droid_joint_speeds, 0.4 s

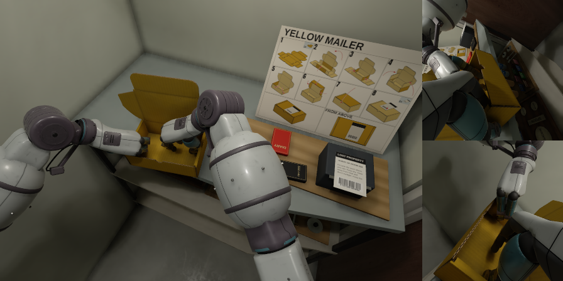R joints 44 16 -30 84 59 -80 -62, 709 -23 884, 18 2 -98, 2 100 2, 23, tips 21 28 153, 22 88 155, 9 55 93. L joints 32 27 -26 102 51 -65 -71, 697 118 896, 56 6 -83, -3 100 5, 1, tips 23 -40 152, 25 -66 150, 9 -57 86. Torso joints 558. Base. Camera 337 -177 1463, 58 9 -81, 14 -99 -1

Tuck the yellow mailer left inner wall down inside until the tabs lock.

[0.00, 0.00, 0.00, 0.00, 0.00, 0.00, 0.00, 0.77, 0.000, 0.000, 0.000, 0.000, 0.000, 0.000, 0.000, 0.000, 0.000, 0.01, 0.00, 0.00, -0.01, 0.01, 0.00, -0.01, 1.00, 0.001, -0.007, -0.001, 0.002, 0.009, -0.002, 0.000, -0.004, -0.009, 0.000, 0.000, 0.000, 0.000]
